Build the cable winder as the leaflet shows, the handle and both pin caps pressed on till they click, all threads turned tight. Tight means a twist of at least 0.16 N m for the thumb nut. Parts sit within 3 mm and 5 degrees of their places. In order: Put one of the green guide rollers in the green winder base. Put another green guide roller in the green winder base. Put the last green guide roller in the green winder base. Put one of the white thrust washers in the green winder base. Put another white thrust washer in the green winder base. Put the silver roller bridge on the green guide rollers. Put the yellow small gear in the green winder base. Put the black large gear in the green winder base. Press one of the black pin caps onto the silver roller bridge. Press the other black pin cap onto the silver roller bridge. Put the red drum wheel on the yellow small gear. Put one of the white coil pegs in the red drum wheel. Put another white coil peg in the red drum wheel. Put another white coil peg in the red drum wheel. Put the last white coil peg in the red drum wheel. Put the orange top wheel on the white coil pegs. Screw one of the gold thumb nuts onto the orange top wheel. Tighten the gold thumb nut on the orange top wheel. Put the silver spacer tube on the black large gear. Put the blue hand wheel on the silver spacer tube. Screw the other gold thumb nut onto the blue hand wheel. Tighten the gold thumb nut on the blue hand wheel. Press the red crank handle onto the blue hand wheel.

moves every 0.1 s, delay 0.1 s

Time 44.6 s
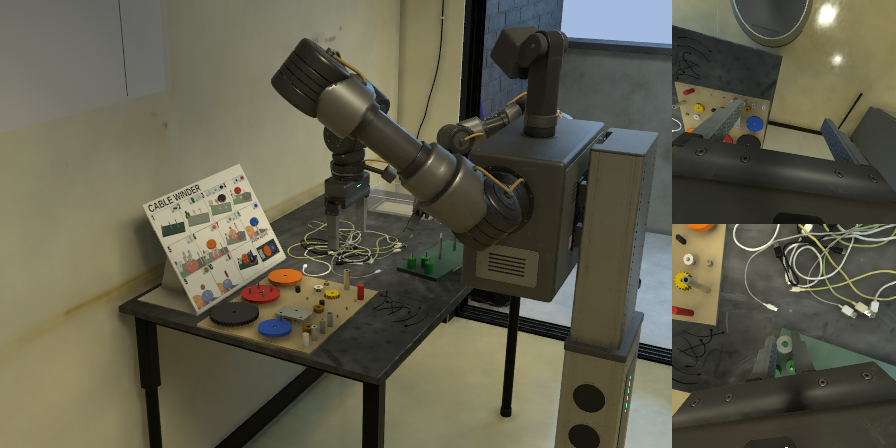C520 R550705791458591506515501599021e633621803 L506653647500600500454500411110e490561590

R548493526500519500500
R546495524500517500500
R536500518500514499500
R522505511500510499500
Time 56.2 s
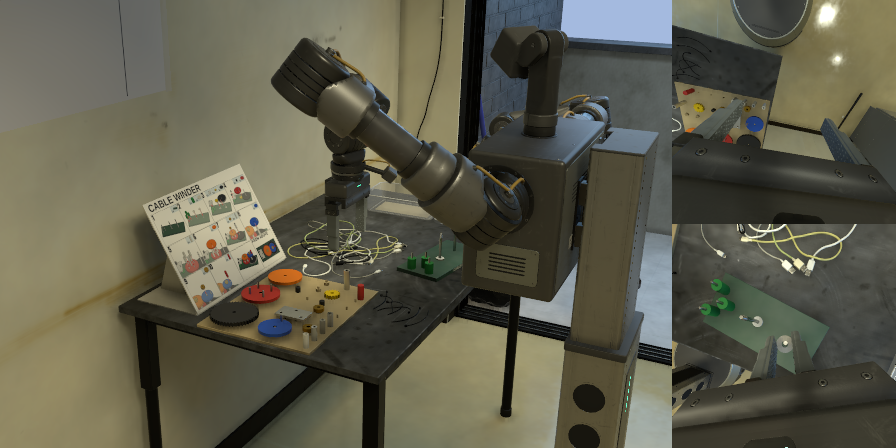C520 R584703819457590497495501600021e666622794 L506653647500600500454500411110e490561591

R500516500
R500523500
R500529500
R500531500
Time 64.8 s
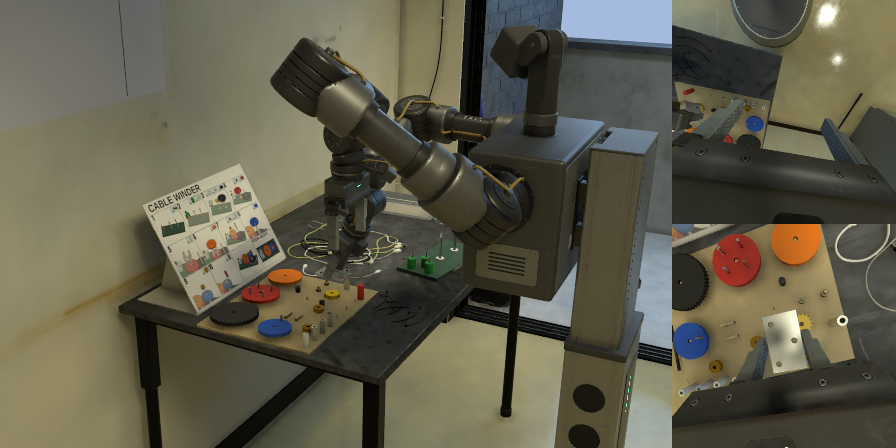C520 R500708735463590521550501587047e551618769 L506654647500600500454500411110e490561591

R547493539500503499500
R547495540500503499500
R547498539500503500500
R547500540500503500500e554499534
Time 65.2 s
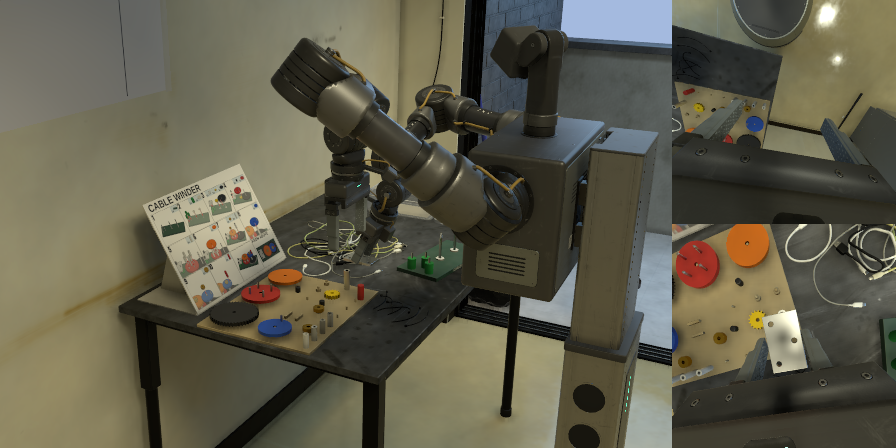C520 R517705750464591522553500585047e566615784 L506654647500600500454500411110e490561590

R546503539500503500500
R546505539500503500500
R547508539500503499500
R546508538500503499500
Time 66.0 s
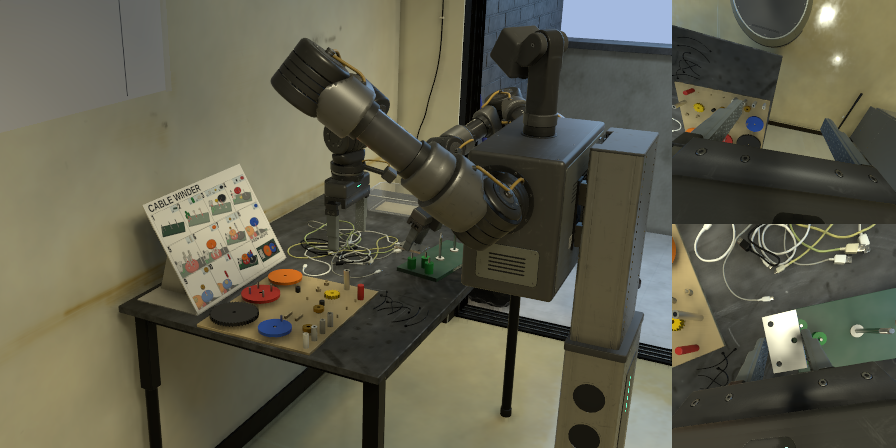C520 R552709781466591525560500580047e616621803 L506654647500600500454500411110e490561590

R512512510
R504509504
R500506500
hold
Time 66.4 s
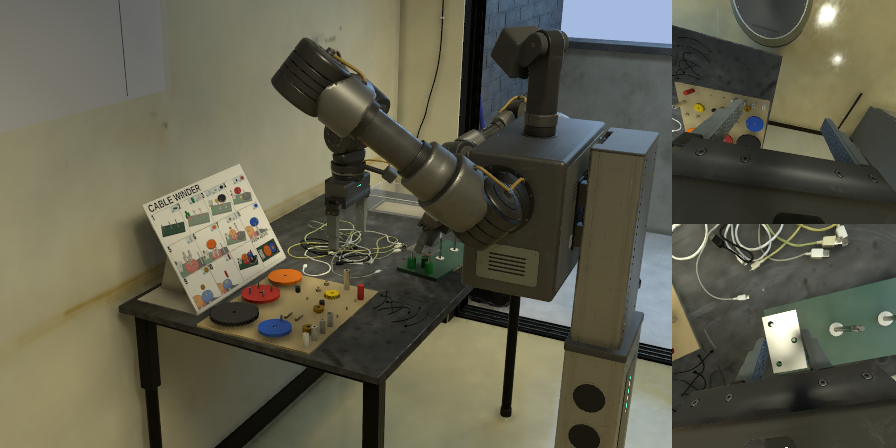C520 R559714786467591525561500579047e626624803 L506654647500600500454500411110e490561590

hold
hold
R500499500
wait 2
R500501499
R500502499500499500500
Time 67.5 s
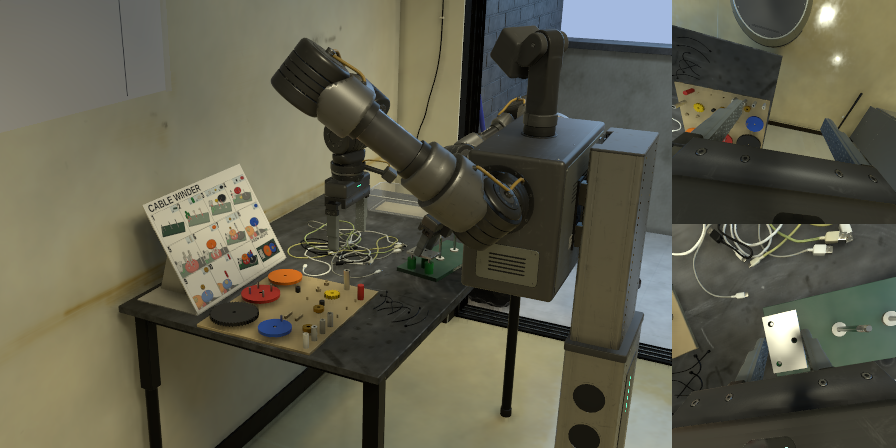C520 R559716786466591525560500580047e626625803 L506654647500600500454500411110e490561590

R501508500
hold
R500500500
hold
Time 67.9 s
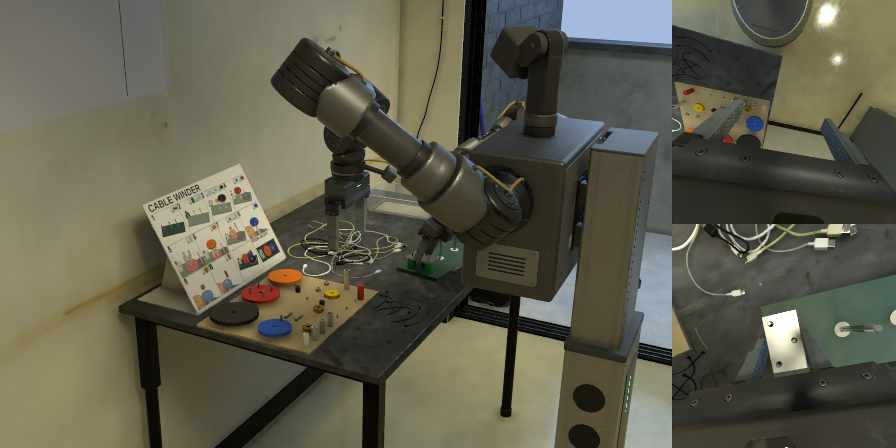C520 R559719786466591525560500580047e626627803 L506653647500600500454500411110e490561590

hold
R500500500500500500510
R500500500500500500508
hold
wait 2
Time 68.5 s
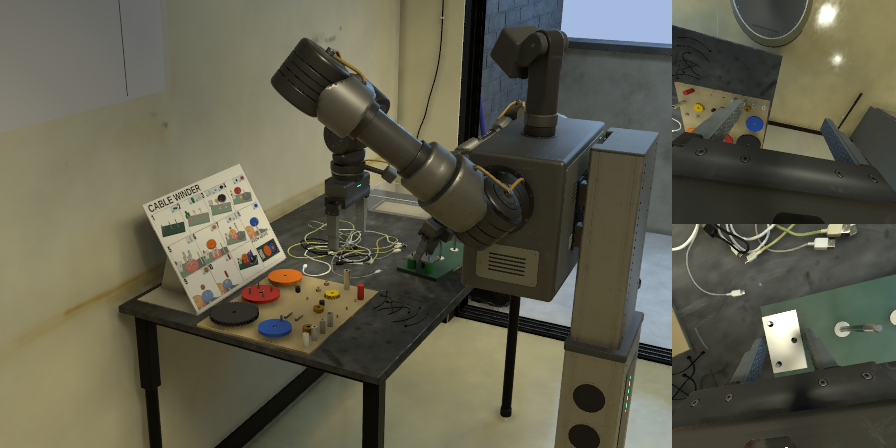C520 R559719786466591525560500580055e626627803 L506654647500600500454500411110e490561591

hold
R500497500
R500491500
R494484496
R483479489
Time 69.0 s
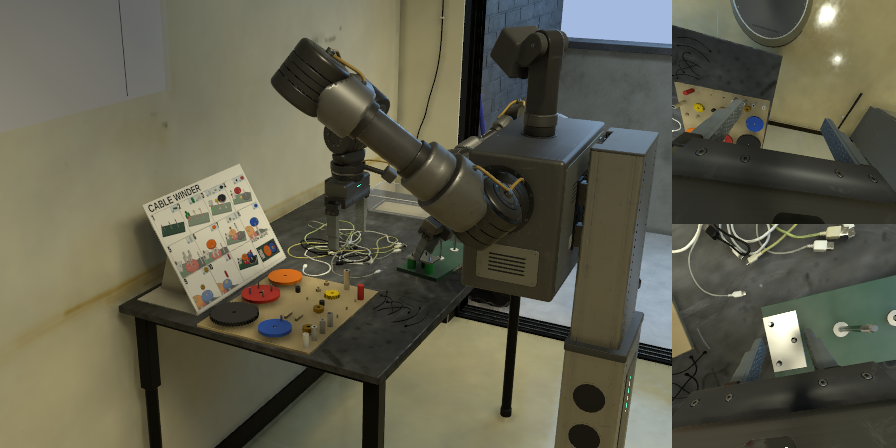C520 R559717786466591525560501580055e627626803 L506654647500600500454500411110e490561590

R470479480
R460481474e436484496
R455483470
R453484469501500500500
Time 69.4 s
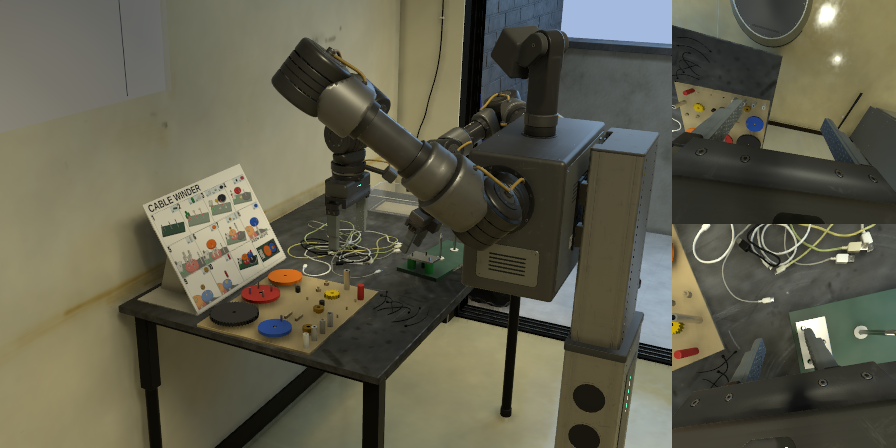C520 R547709778466591525560501580055e612622803 L506654647500600500454500411110e490561591

R453485468
R453485468
R454486468e441480472
R453488468e444475468
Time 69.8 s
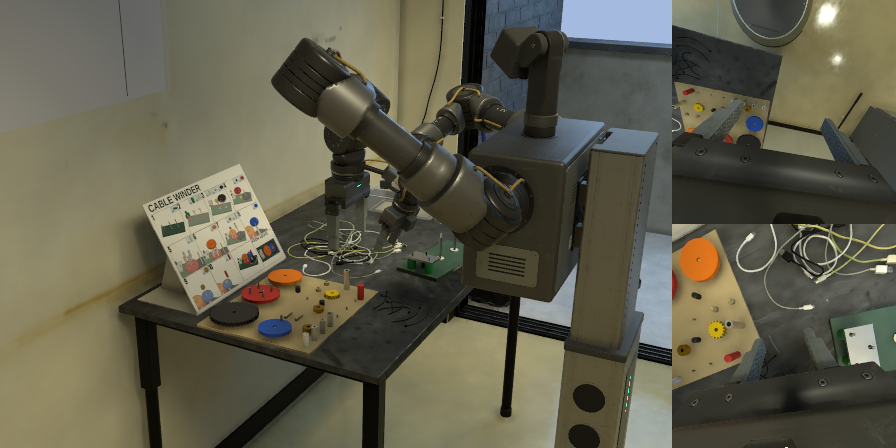C520 R529704765466591525560500580055e586616795 L506653647500600500454500411110e491561590

R452491468e448482466
R453496469e453495466
R454506469e458506467
R457517471e463514468
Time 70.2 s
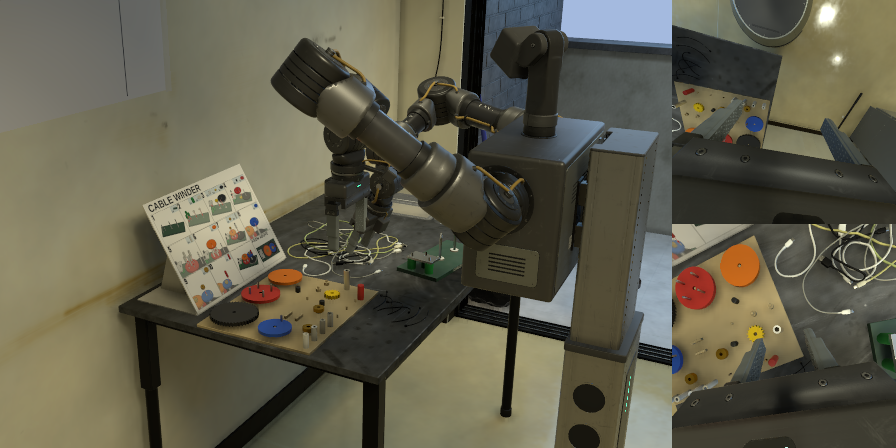C520 R508701751466591526560500580055e561611779 L506653647500600500454500411110e490561591

R464529475500499501500e468523471
R473539482e477532479
R484541489e488537486
R493536495
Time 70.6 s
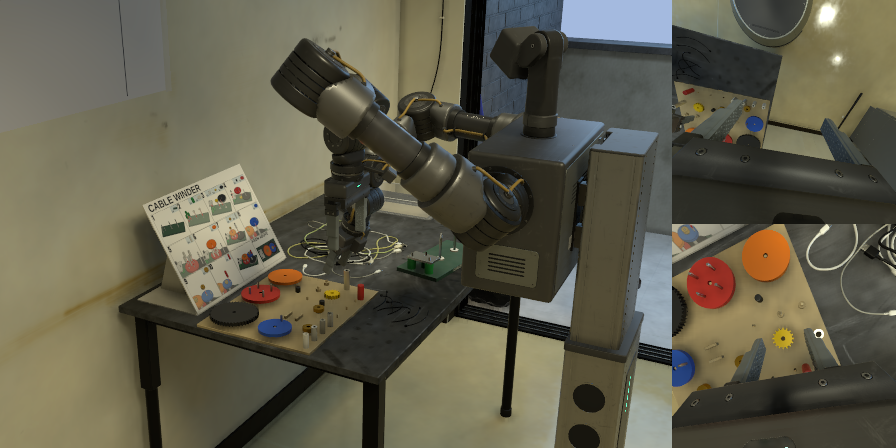C520 R497713744466590525560500580055e552618770 L506654647500600500454500411110e491561590

R498525499
R500517501
R500509500
hold
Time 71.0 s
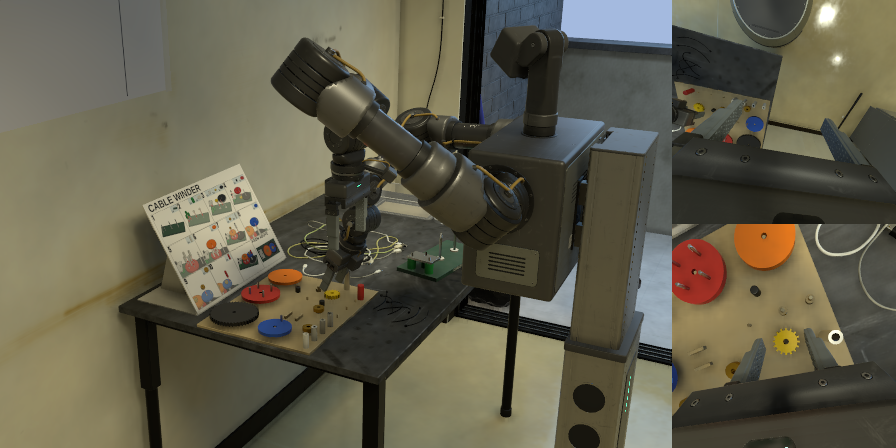C520 R496722743465590525560500580055e551628768 L506654647500600500454500411110e490561591

R501501500
hold
hold
hold
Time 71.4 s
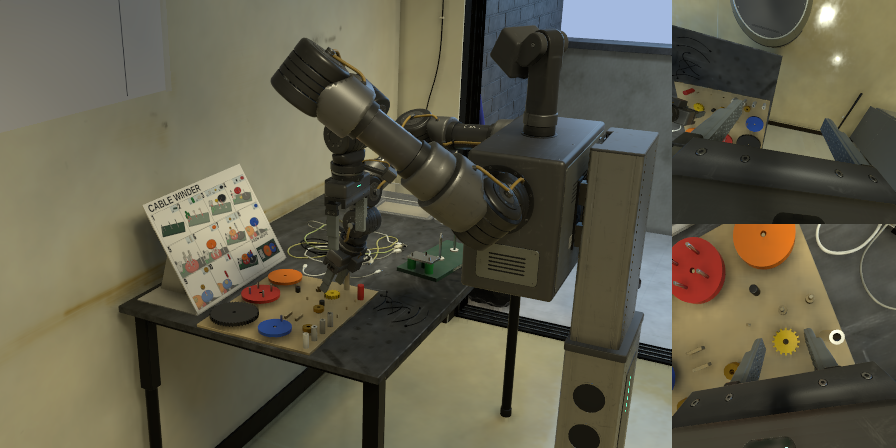C520 R496723743465590525560500580055e551628768 L506654647500600500454500411110e490561591

R501505500500500499500
R501509500
R501513500
R500512500
R500508500
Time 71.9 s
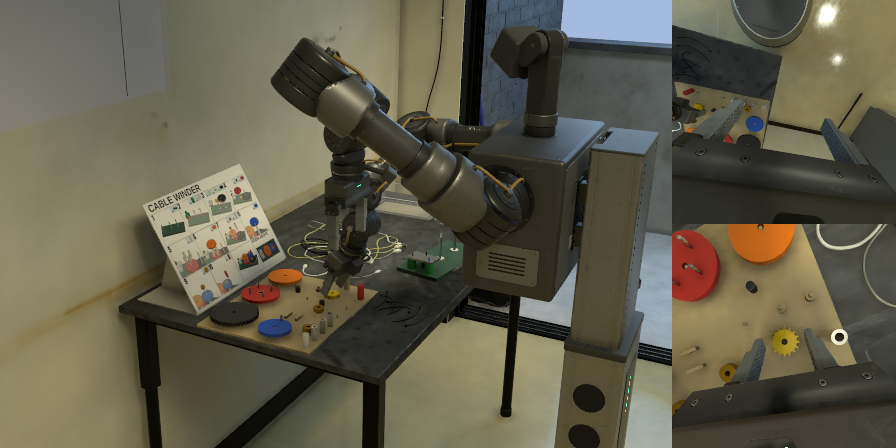C520 R497726743466591525560500580055e551630768 L506654647500600500454500411110e490561591

R500504500
hold
hold
hold
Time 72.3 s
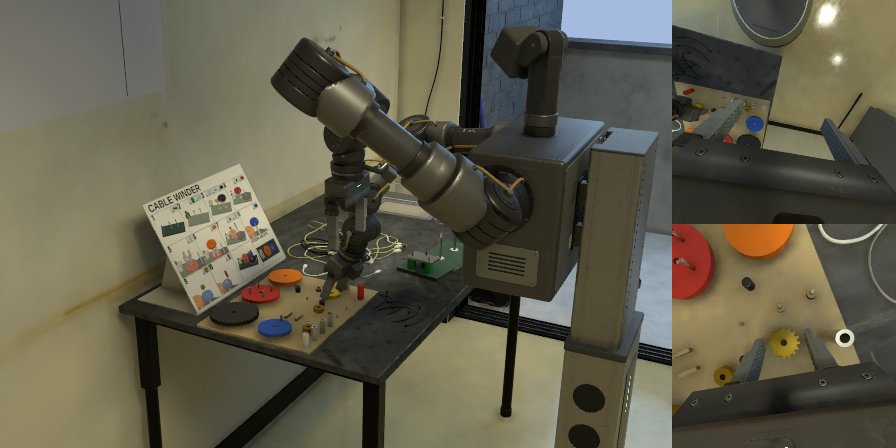C520 R497728743466591525560500580055e551632768 L506654647500600500454500411110e490561591

R500500500500500500460
R500500500500500500460
R500500500500500500460
R501500500500500500460
R501500500500500500490
R500500500500500500490
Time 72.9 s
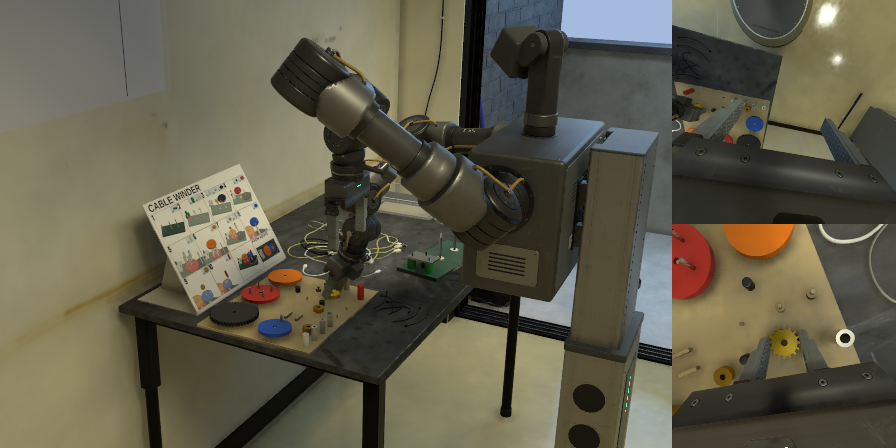C520 R497728743466591525560500580040e551632768 L506654647500600500454500411110e490561591

R500497500500500500490
R500491500
R500479500
R501466501
R508461507
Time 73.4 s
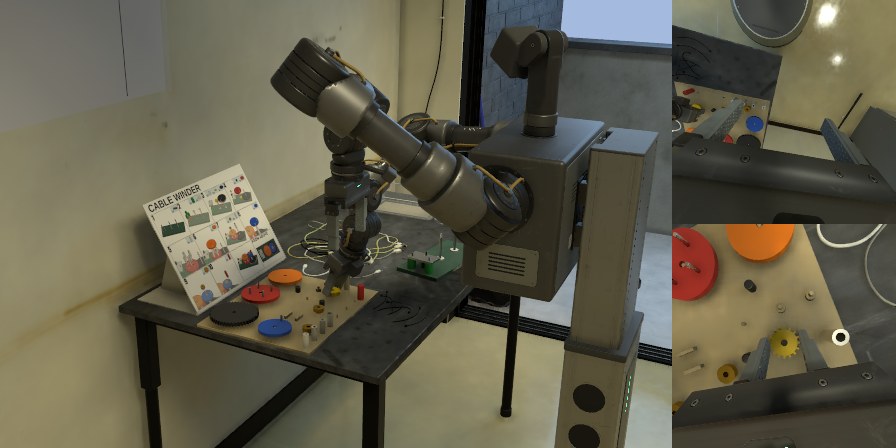C520 R497723743466591525560500580040e551627769 L506654647500600500454500411110e490561591

R523464518500498500500
R537472529500497500500e534476536
R545480535499496500500e545480541
R547487537499497499500
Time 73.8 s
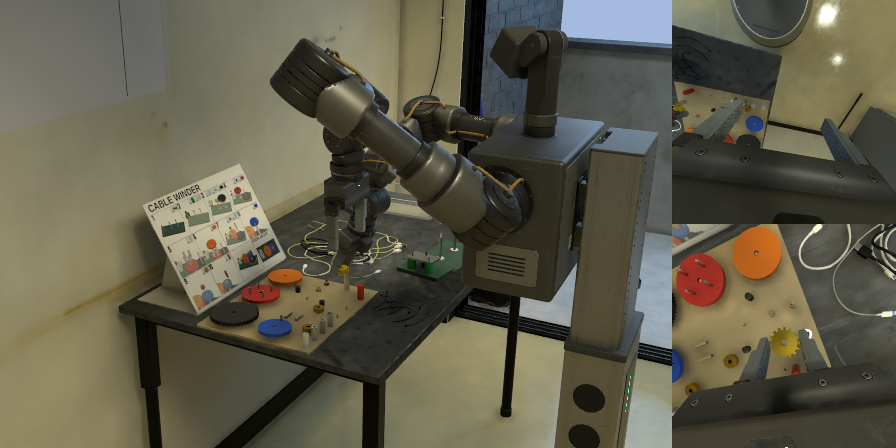C520 R504711749465590525558500582040e558620777 L506654647500600500454500411110e490561591

R548491538500497499500
R547493537
R548494537500497500500
R549495537500497500500
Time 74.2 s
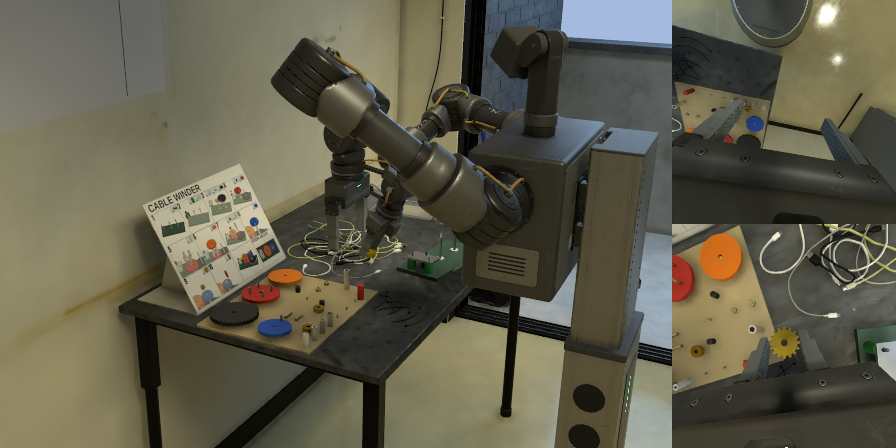C520 R522706763464591523554500584040e579616792 L506654647500600500454500411110e490561590

R549495538500497500500
R548494537500497500500e576501518
R547494537500497500500e579500511
R547494536500497500500
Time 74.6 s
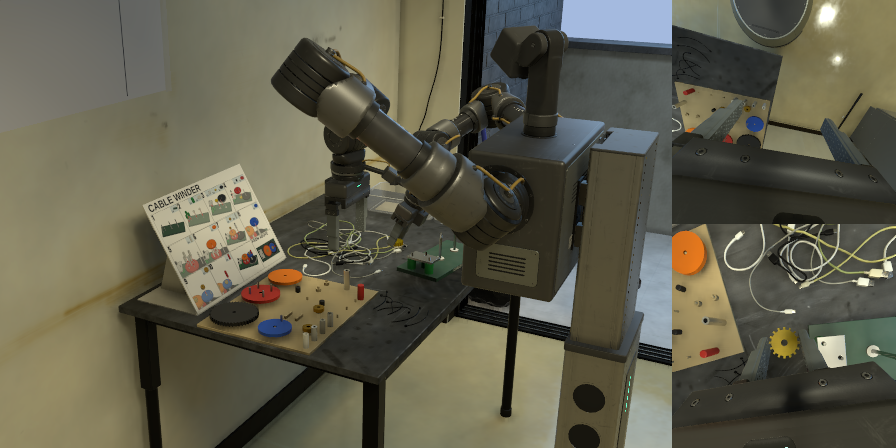C520 R541704778463591521551500586040e607617802 L506653647500600500454500411110e490561590

R548495537500497500500
R547495537500497500500
R547495537500497500500
R541498532500497500500
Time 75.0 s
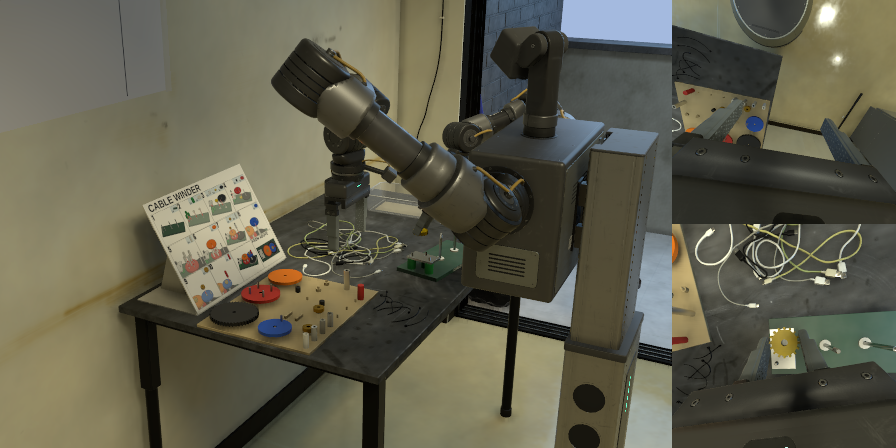C520 R561702795462591519547500588040e645620801 L506653647500600500454500411110e491562590

R531503524
R519507515
R508509507500499499500
R502508502
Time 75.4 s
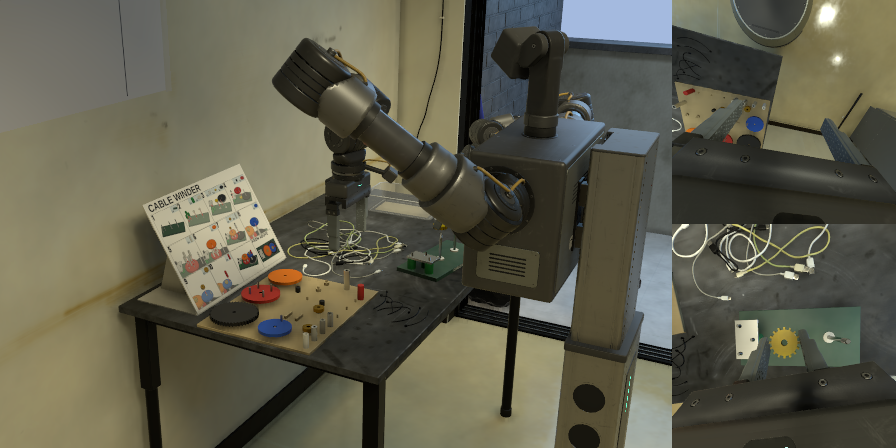C520 R572703803462591519545501589040e657622798 L507653647500600500454500411110e491562590

hold
hold
hold
hold
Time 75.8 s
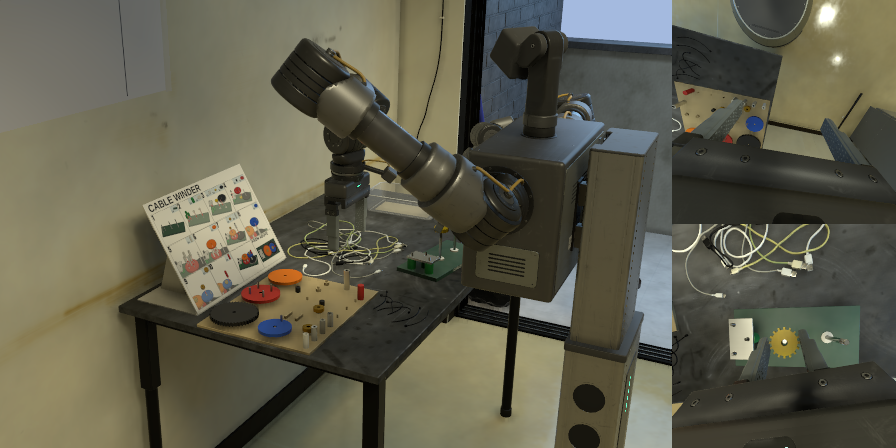C520 R572705804462591518544500590040e657622798 L506654647500600500454500411110e491561590

hold
R499502500
R499503499
R500506499
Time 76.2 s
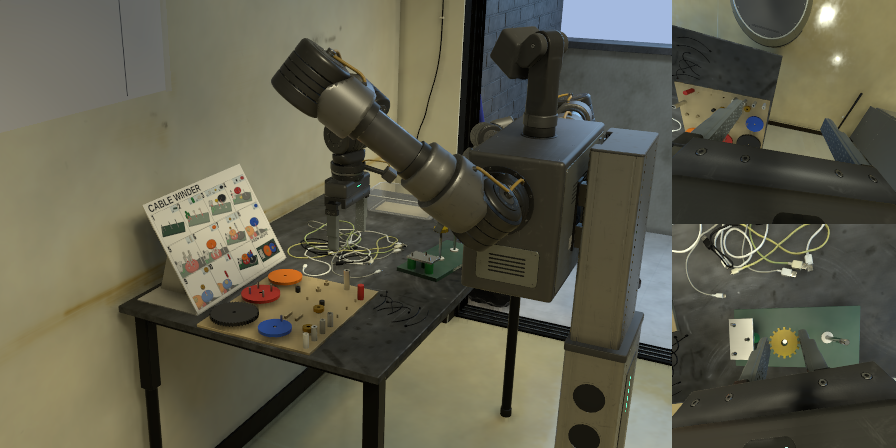C520 R572705803462591518544500590040e657622798 L506654647500600500454500411110e491561590

R500507499
R500513500
R500518500
R501524500
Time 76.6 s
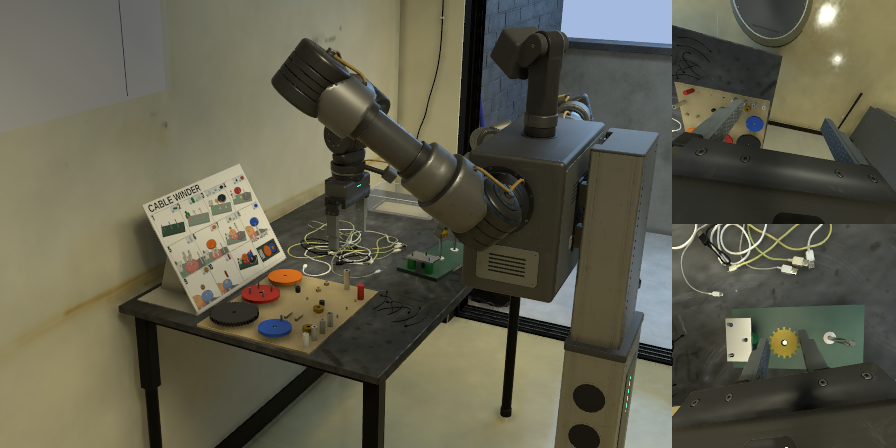C520 R572709803462591518544500590040e655622798 L506653647500600500454500411110e491561590

R500526500
R500527500
R500526499
R500523499
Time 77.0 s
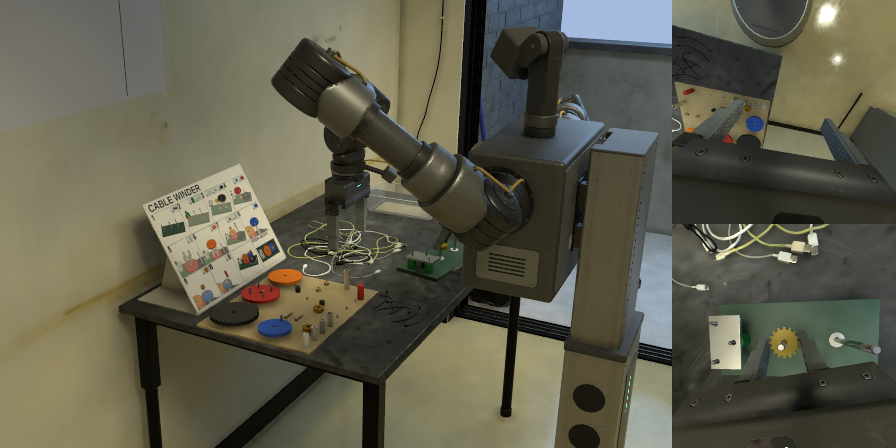C520 R572719803463591518544500590040e652624799 L506653647500600500454500411110e491561590

R501518500
R500510500
hold
hold
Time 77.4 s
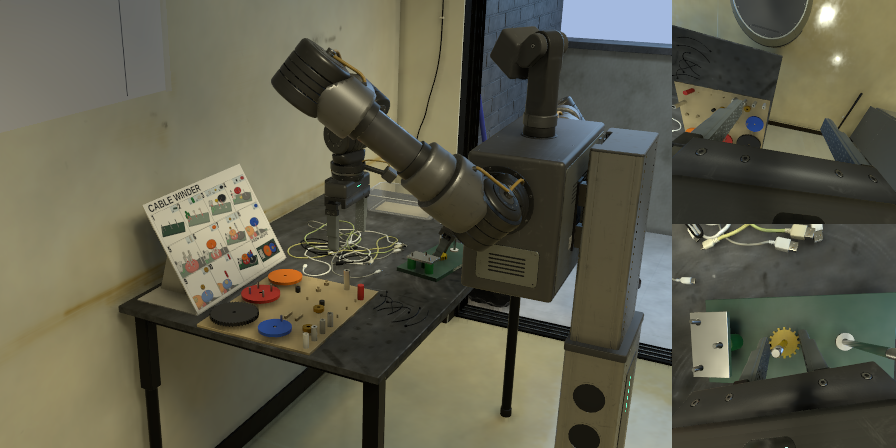C520 R572725803462591518544500590040e650626800 L506654647500600500454500411110e491561590

hold
hold
L500500501
L500501506502497498500
L499503515505492496500
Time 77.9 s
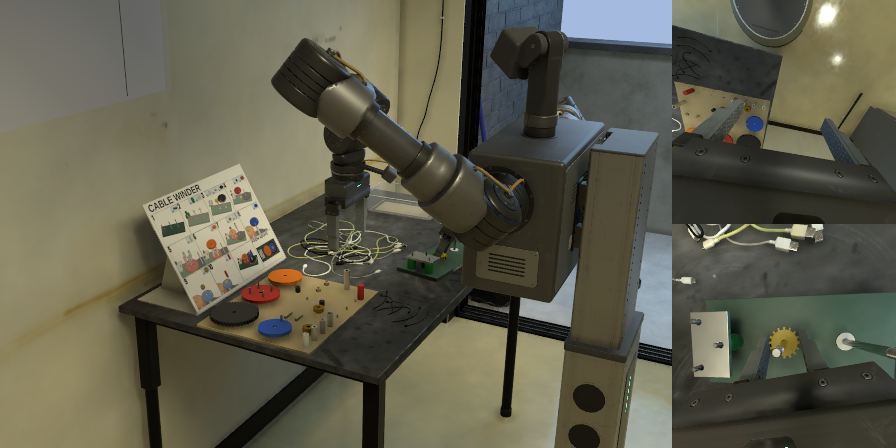C520 R572725803462591518544500590040e649626800 L506654647500600500455500411110e491561590

L497506526509485493500
R500500500 L495508536512479490500e479528497
L491509544515473486500e476537495
L484509551517466483500e474545492
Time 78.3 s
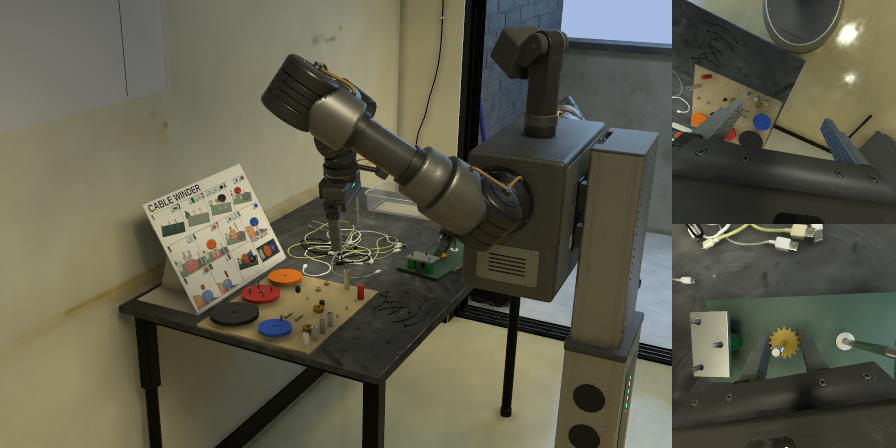C520 R572725803462591518544500590040e649626800 L505656661511598517481519404110e483571590

L475510553517460480500e475551491
L465511553517454477500e475558486
L453515548516450474500e479561485
L441519539515447472500e483565481
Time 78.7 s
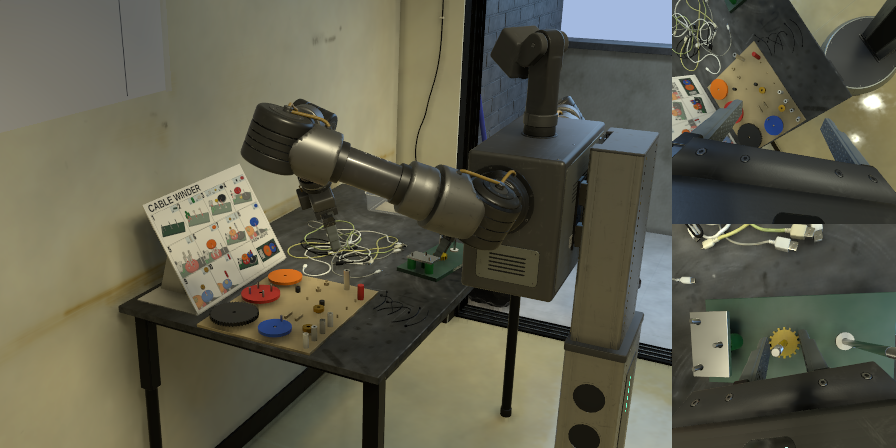C520 R572725803462591518544500590040e649626800 L495660678519588543535535413110e476586587

L431525528513445471500
L425531515512445472500
L424536501510448473500
L427539490508452476500
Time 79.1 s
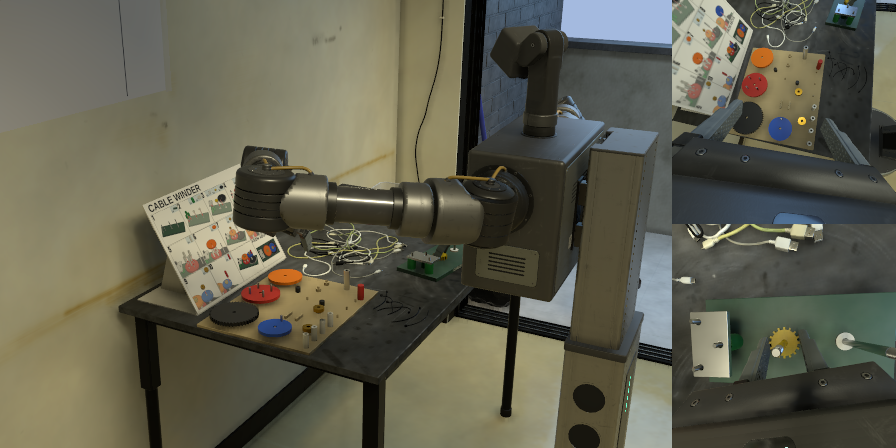C520 R572725803462591518544500590040e649626800 L465672688507572569595516474110e471615578

L433540481506457478500e503545480
L442538477505462482500
L455532476504470486500
L468524480503478491500
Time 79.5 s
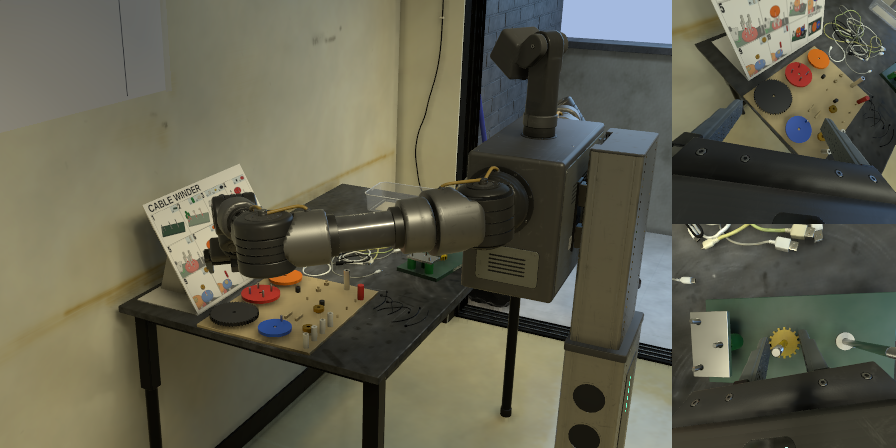C520 R572725803462591518544500590040e650626800 L444685681490567573598493520110e472627573

L481514487502487495500
L493506495
hold
hold
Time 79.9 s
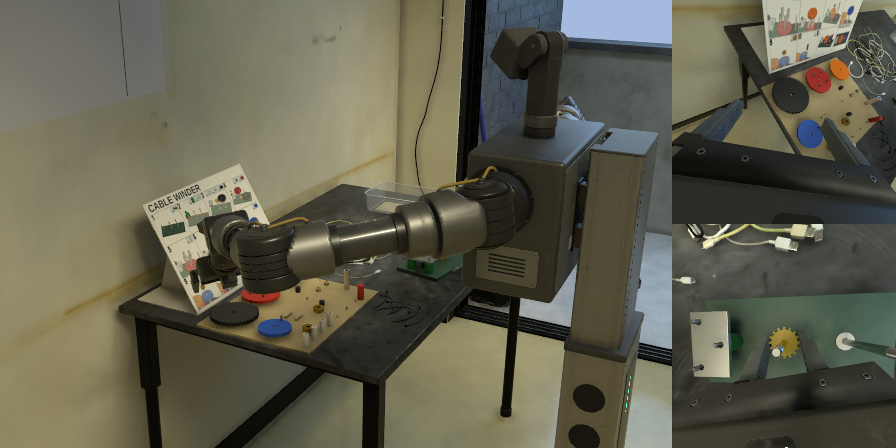C520 R572725803462591518544500590040e650626800 L437690676483567573593486535110e474632569

hold
R500500500500500500510 L500499500500500500460
R500500500500500500508 L500499500500500500460
L500499500500500500460
L500500500500500500460
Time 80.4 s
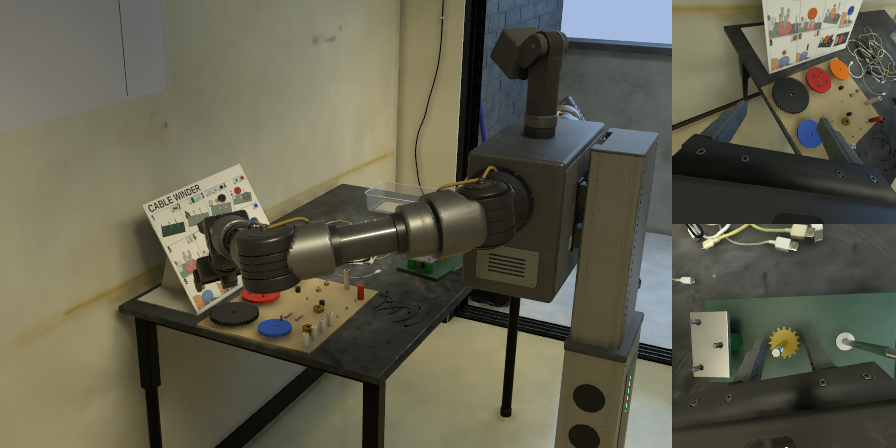C520 R572725803462591518544500590049e650626800 L437690676483567573593486535090e474632569

L500500500500500500460
L500500500500500500460
L500500500500500500460
L500500499500500500465
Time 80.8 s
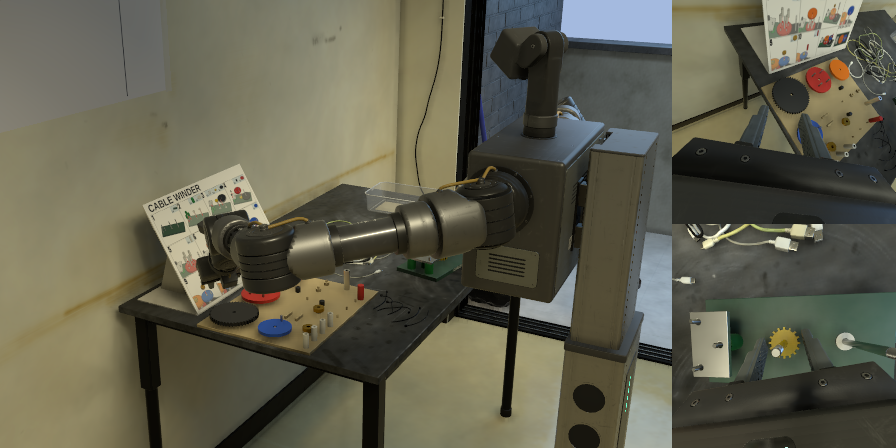C520 R572725803462591518544500590048e650626800 L437690676483567573593486535036e474632569

hold
hold
R500498500
R500493500
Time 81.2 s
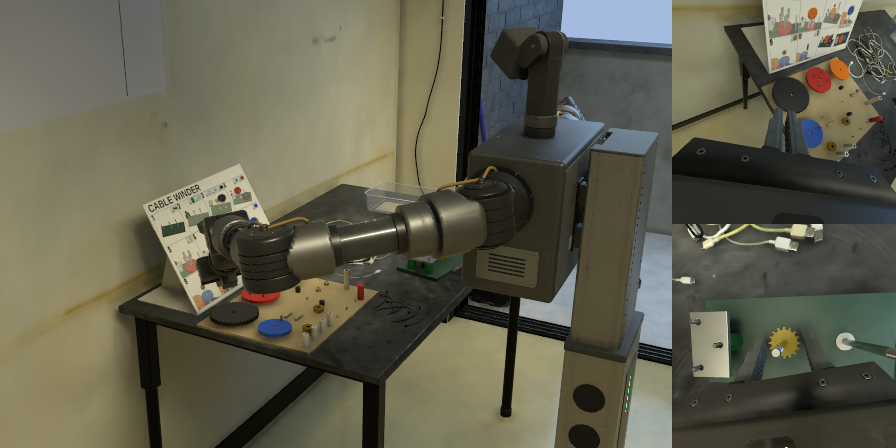C520 R572725803462591518544500590048e650626800 L437690676483567573593486535006e474632569

R500485500
R500471500
R498459498
R491451494500501501500
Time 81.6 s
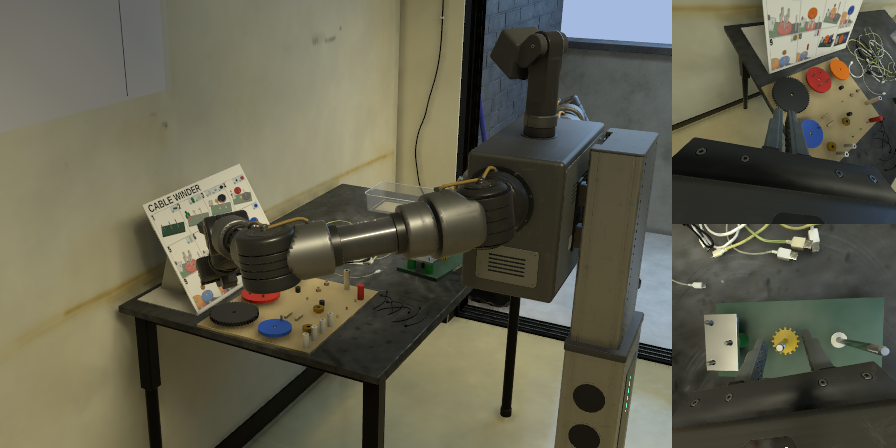C520 R572715803462591518544500590048e654624799 L437690676483567573593486535006e474632569

R482452487501502502460e492488503
R468462479501504503460e471487509
R457474472501506504460e451486513
R452487468501506504500
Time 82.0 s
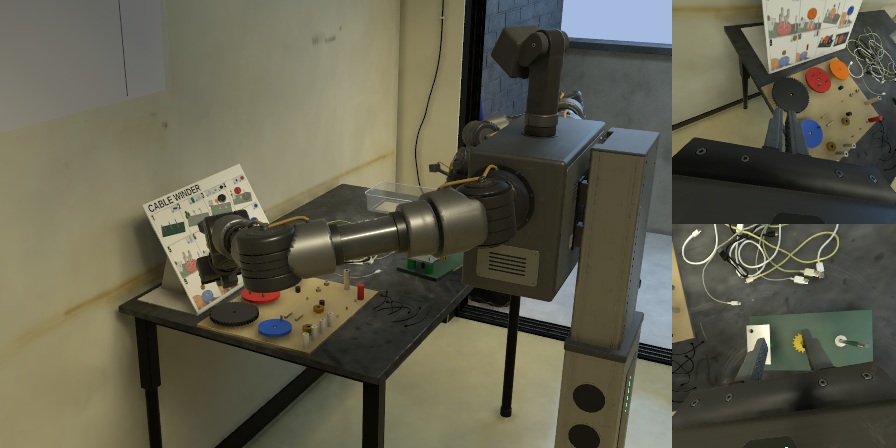C520 R564701797460589520547501588048e651621800 L437690676483567573593486535006e474632569

R450492466501505504500
R450495465501505503500
R451497466501505503473
R451500466501505503500
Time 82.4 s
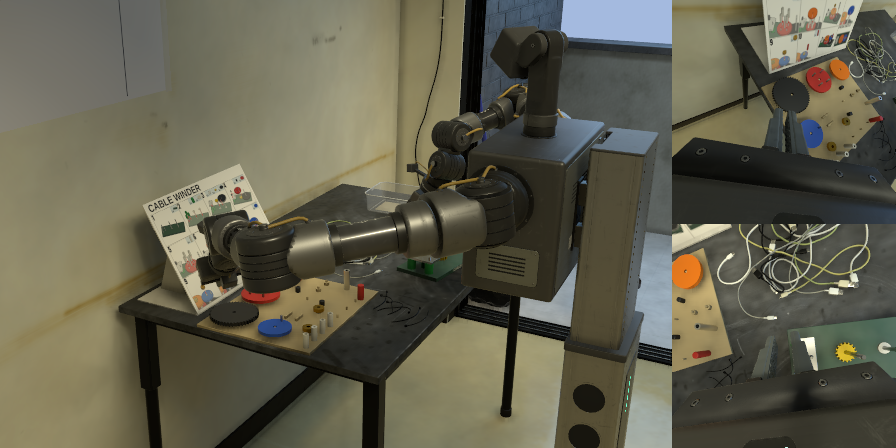C520 R545698784457587525554502584013e624617803 L437690676483567573593486535006e474632569

R451501466501505504500e421492485 L500500500
R451502466501506504500
R451502466501506504500
R451504466501506504500
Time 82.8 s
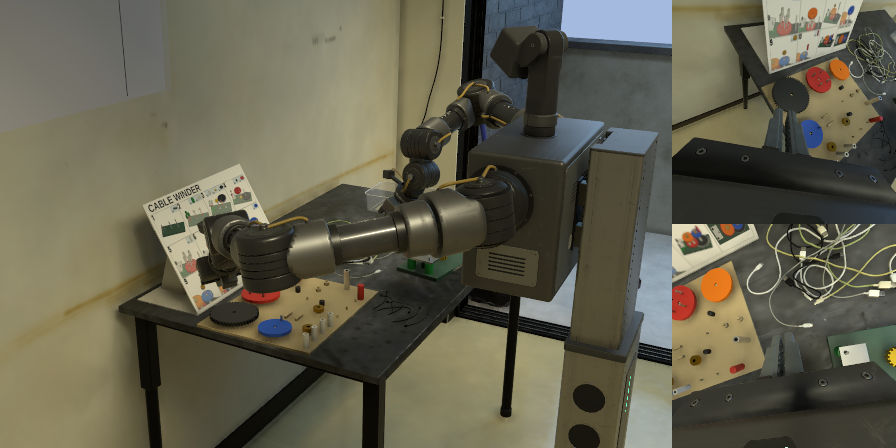C520 R524699769455584529560504580005e586614795 L437690676483567573593486535006e474632569

R451504466501505505500
R452506467501505505500e440503462
R452506466501506504500e444503457 L500500500500500500540
R452508466501506504500e445496451 L500500500500500500540
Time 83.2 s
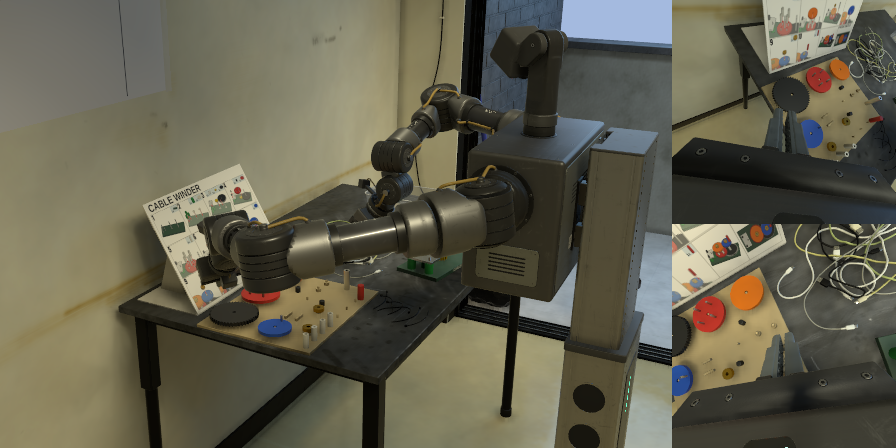C520 R507701758452581533565507576005e568615785 L437690676483567573593486535006e474632569

R452508465501505504500e450500450 L500499500500500500540
R451508466501505504500 L499494502500500500540
R452510466501505504500 L498493506500500500467
R452511467501506504500 L491504518
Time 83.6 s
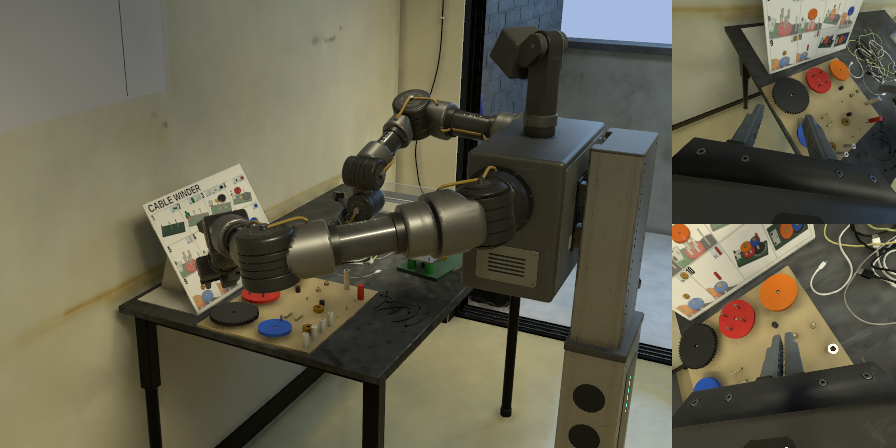C520 R488704744451579538570509571005e548615766 L437689677483567573593486535061e474632570

R452512467501506505500 L485522529
R452512467501505505500 L480536538
R453512469501505504500 L477540540
R454512469501505504500 L478542540
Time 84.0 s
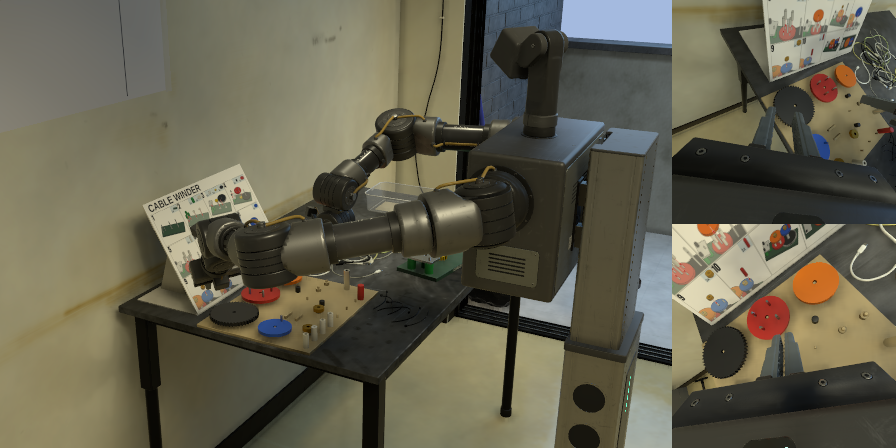C520 R470709731450575543575513565005e537623746 L431697688484567573593485535017e472635581

R458512471501504504500 L480540537500499501500
R467513477501503504500 L485535529
R478513485501502503500 L490528519
R489512493 L495520509
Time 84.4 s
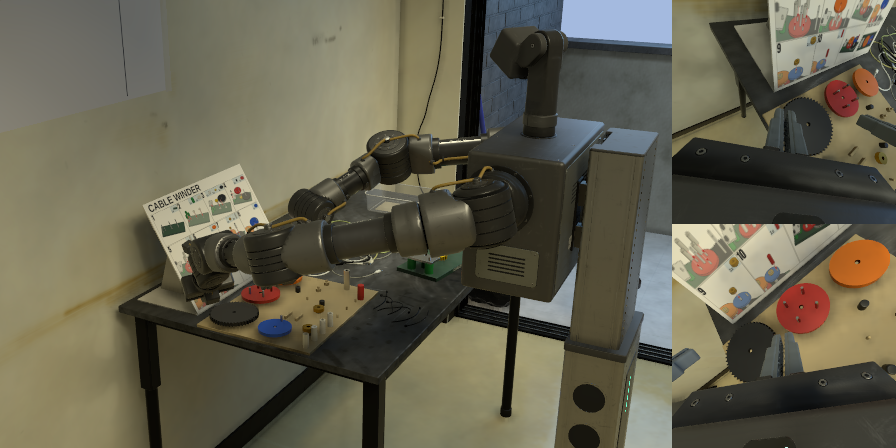C520 R454714720449573547578516561005e531633721 L423713701483567573593485535004e474645606

R497510499 L499513503
R500506501500500500500e502509502
Re501505501
hold
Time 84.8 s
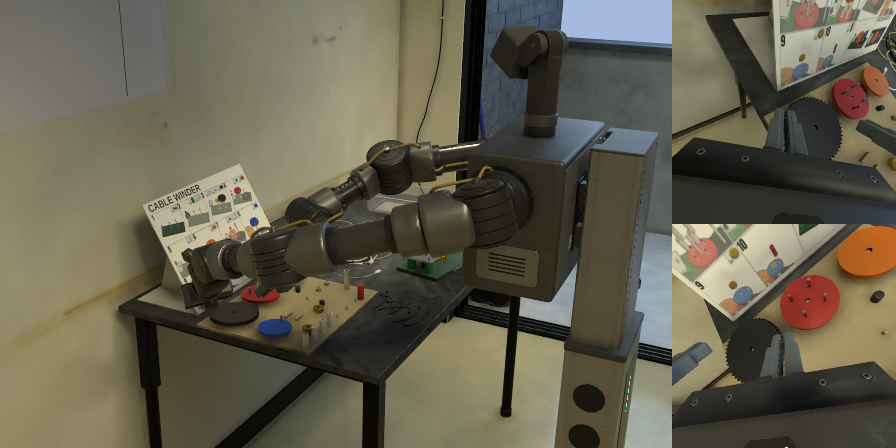C520 R453717719449572547578516561005e531636719 L423717702483567573592486535004e475647608

L500500500
hold
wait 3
R501501501500500500495 L500501500499500500495
R501504501 L500504500
